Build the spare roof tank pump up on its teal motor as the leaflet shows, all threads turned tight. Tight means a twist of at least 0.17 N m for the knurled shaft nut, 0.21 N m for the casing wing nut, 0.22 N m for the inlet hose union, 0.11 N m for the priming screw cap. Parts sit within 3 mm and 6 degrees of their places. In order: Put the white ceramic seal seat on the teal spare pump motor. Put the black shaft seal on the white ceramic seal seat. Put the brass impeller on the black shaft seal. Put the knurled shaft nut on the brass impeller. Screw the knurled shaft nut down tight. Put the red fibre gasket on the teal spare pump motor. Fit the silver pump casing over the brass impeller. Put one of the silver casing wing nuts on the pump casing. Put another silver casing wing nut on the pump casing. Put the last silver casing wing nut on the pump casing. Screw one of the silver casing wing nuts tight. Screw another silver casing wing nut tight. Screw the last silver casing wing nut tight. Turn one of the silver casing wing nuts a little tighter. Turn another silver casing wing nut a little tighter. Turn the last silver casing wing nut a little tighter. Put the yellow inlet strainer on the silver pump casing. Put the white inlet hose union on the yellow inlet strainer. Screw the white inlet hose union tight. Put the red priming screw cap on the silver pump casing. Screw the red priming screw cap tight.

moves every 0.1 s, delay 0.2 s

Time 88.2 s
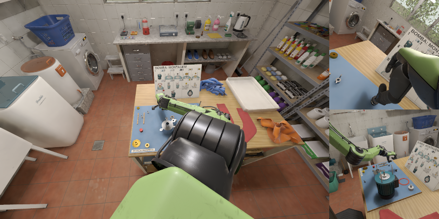C553 R487671396494597523477476594019t517523606i517571607m506543575r490540566e554611318 E443553

R506509503494517500500
R506509504494517500500
R505509504494517500500
R506509504494517501500
R507509504495517501500
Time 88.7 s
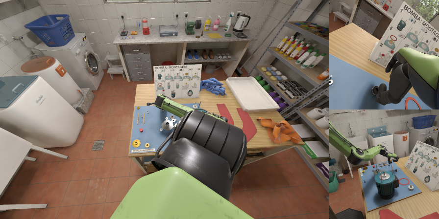C553 R490677397501599512508488599019t517523606i517571607m506543575r490540566e543616318 E443553

R508510504495518501500
R509511504495517501500
R510511505497513501500
R510509505499509501500
R506504503500505501500
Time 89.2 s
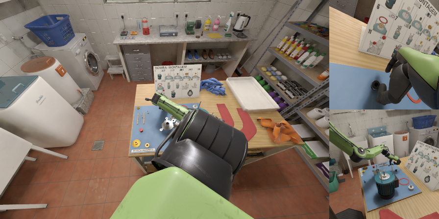C553 R494683399501600501539498592019t517523606i517571607m506543575r490540566e533618321 E443553

R502500501500502500500
R501499500
hold
hold
hold
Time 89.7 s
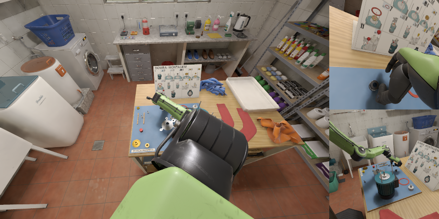C553 R497685400500600500547500588019t517523606i517571607m506543575r490540566e530618322 E443553

hold
R501500500
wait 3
R498508499500493500500
R496517499500487500500
R497522498500486500500
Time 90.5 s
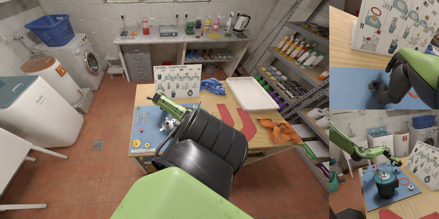C553 R497685400500600500547500588019t517523606i517571607m506543575r490540566e531618322 E443553

R499523499500487500500
R500520500500489500500
R499514500500492500500
R499509500500495500500
R500505500
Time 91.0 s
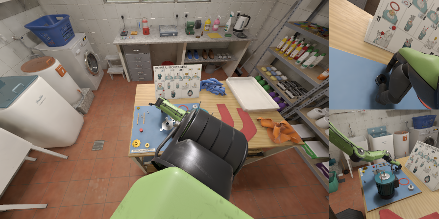C553 R496696400500600500526500597019t517523606i517571607m506543575r490540566e530619319 E443553

R500502500
hold
hold
Rt501504500i501496500
Rt501505500i501495500
hold
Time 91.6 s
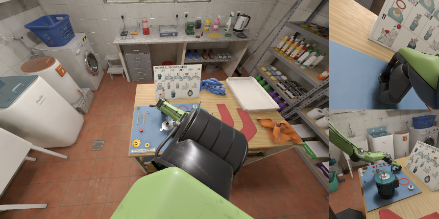C553 R496699400500600500522500598019t517523606i517571607m506543575r490540566e528620319 E443553

Ri500495500
Ri500495500
Ri499500500
Rt500500499i500499499m500500499
Rt500503498i501497498m500500497r500500498
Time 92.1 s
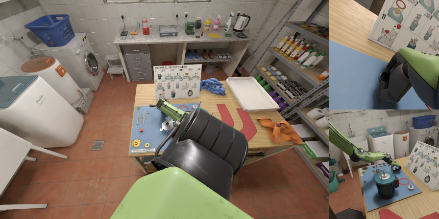C553 R496698400500600500522500598011t517527607i518564608m506543575r490540566e528620319 E443553

Rt500504498i501494497r500500497
Ri501495498m500500497
Rt500505499i501493498m500500497r500500497
Rm500500497r500500497
Rm500500497
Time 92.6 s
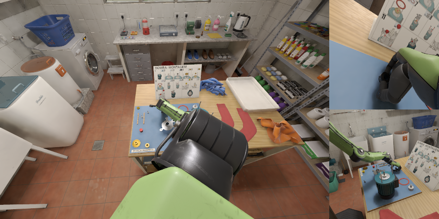C553 R496699400500600500522500598010t518529606i518564607m506543571r490540563e528620319 E443553

R500499500m500500497r500501497
R500495500500502500500
R499490500501503500500m500500497r500501497
R492485500502497500500
R486482500504491500500m500500497r500501498
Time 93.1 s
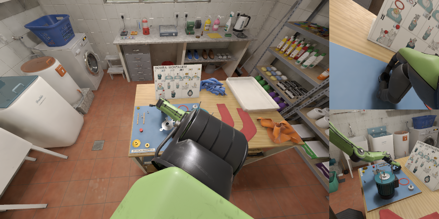C553 R496697400500600500524500597010t517529607i518564608m506543567r490541558e529620319 E443553

R486484500505486499500
R488488498505484499500
R490491497506483500500m500502499r500501499
R491491497507483501500
R492491496507484501500
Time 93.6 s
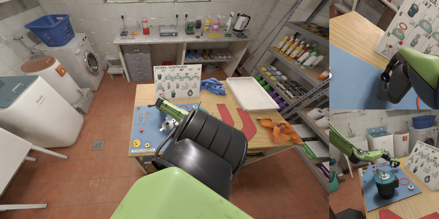C553 R490689400501600508503492600010t517529607i518564608m506544563r490542556e534619318 E443553

R492492496507484501500
R493492495507484502500
R493492495508484502500
R493491495508484503500
R493491495508484504500
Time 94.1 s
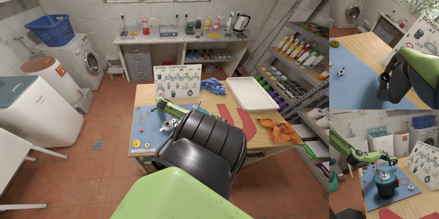C553 R486684399494598521473479594011t517529607i518564608m506545563r490543555e543618316 E443553

R493491494508484504500
R493489494508485504500
R492488493507485505500
R492487492507485506500
R489482489507485506500
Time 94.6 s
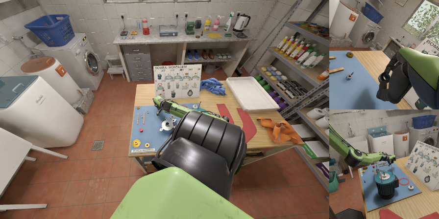C553 R481679396480593531449463578011t517529607i518564608m506545563r490543555e551615315 E443553

R484476485506486505500
R480469481503490503500
R477464477500494501500
R476461473
R478463472499499499500
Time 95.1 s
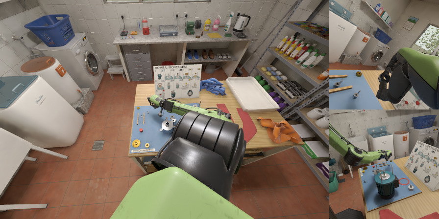C553 R472666389465588533436452560011t517529607i518564608m506545563r490543555e558610316 E443553

R483471478498505497500
R489480484496512496500
R492486488495515496500
R493488490494516496500
R493489490493516495500
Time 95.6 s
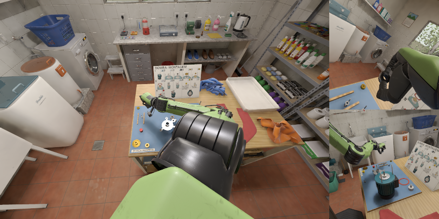C553 R463650377473591532441458569011t517529607i518564608m506545563r490543555e560607318 E443553

R493489490493515495500
R493489490492515495500
R494488489490515495500
R494488488489514495500
R494487487489513496500
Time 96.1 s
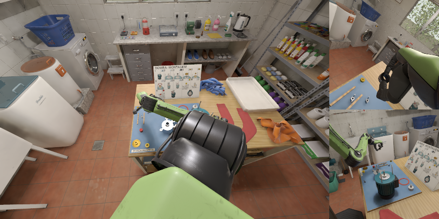C553 R460644372489596525461473588011t517529607i518564608m506545563r490543555e547618314 E443553

R495486484488513496500
R497485481488512496500
R500487477490508497500
R503491477493505498500
R503495485496502499500
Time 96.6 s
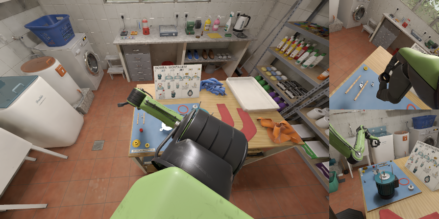C553 R458637362499600505481495598011t517529607i518564608m506545563r490543555e527624314 E443553

R501498494
hold
hold
hold
hold
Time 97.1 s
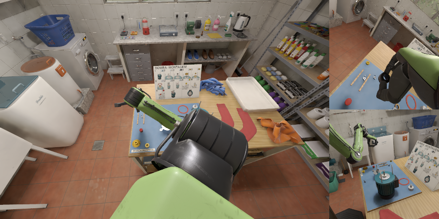C553 R459635357500600500484500599011t517529607i518564608m506545563r490543555e524625312 E443553

B500500497
B500500489
B500500477
R501500501 B500500464
B500500453
R502500500 B500500443
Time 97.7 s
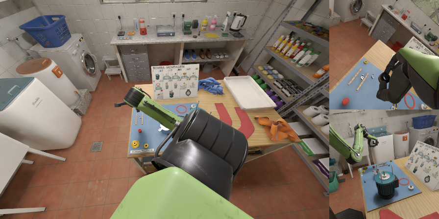C553 R459635357500600500484500599011t517529607i518564608m506545563r490543555e524625312 E443553

R501500499500501500500 B500500435
B500500429
R500499500 B500500425
B500500423
B500500422
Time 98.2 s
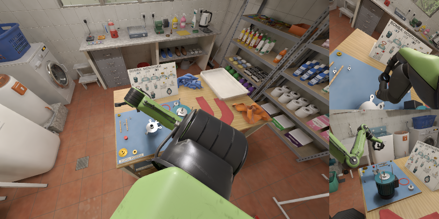C553 R459636357500600500485500599011t517529607i518564608m506545563r490543555e524625312 E443553

B500500423
B500500427
B500500433
B500500441
B500500449
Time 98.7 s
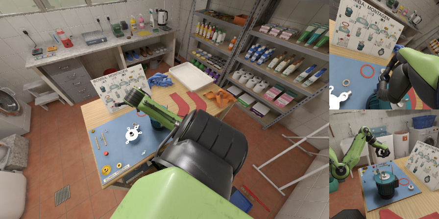C553 R459635357500600500485500599011t517529607i518564608m506545563r490543555e524625312 E443553

B500500459
B500500471
R499500499 B500500484
R498500499500499500500
hold
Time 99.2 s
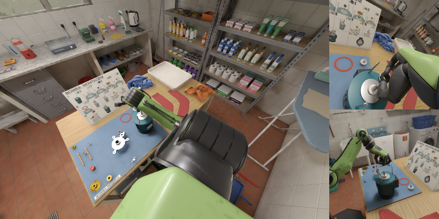C553 R459635357500600500485500599011t517529607i518564608m506545563r490543555e524625312 E443553

hold
hold
hold
E505501
E525505
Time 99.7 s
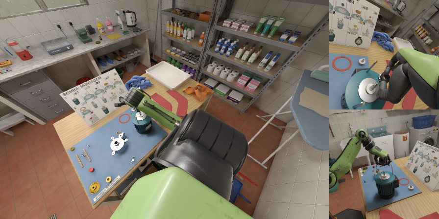C553 R459635357500600500484500599011t517529607i518564608m506545563r490543555e524625312 E443553

E552510
E570514
E566513
E544508
hold
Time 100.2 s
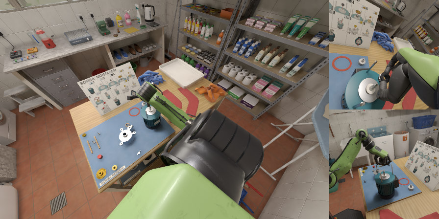C555 R480635362500600500501500600011t517529607i518564608m506545563r490543555e537624307 E453555

hold
hold
hold
hold
hold
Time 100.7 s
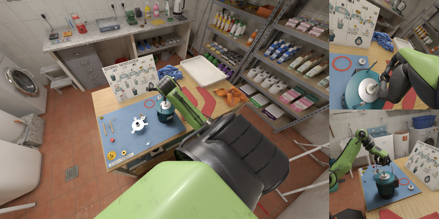C557 R501634364500600500516500599011t517529607i518564608m506545563r490543555e548624301 E462556

R501510499500499500500
R502519498500498500500
R502521498500497500500
R500518499500497500500
R499517500500497500500
R499517500500497500500
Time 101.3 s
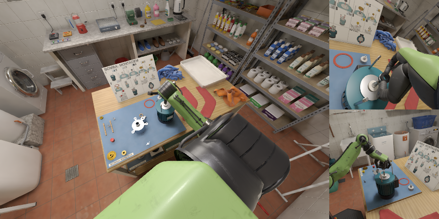C557 R501641363500600500513500599011t517529607i518564608m506545563r490543555e551625298 E462556

R500518499500496500500
R500517499500496500500
R500514500500497500500
R500511500
R500507500500499501500
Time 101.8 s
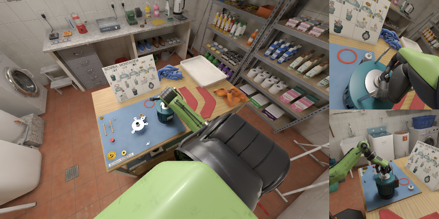C557 R501651363500600500506500600011t517529607i518564608m506545563r490543555e553626293 E462556

R499504500501499500500
hold
R500500500500500500500
R500500500
hold
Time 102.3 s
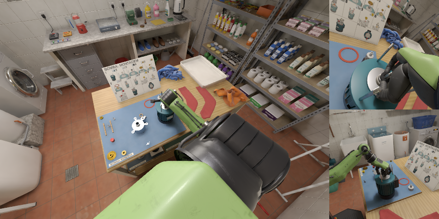C557 R501653363500600500505500600011t517529607i518564608m506545563r490543555e554627291 E462556

Rt501504498i501495497
Rt500501499i500498499
Rt500499500i500501500
Rt499497500i500502500
Rt499496500i500503500
Rt499495500i499504500
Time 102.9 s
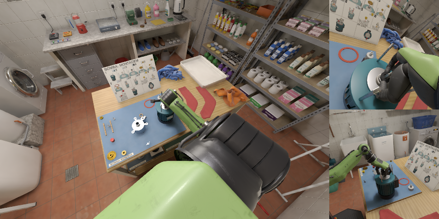C557 R501653363500600500505500600012t518528607i518565608m506545563r490543555e554627291 E462556

Ri499505500m500499505r500498504
Rm500498507r500497506
Rm500498507r500498508
Rm500500506
Rm500500505r500500504
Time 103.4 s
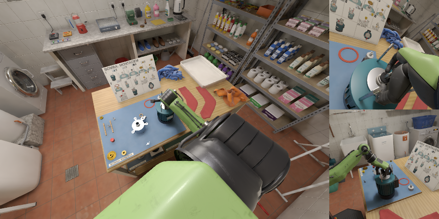C557 R501653363500600500505500600019t517523607i517571608m506544568r490541560e554627291 E462556

R500495499500501500500
R500489499500502500500r500500502
R500477500500504500500
R499468500500506500500
R499464500500507500500
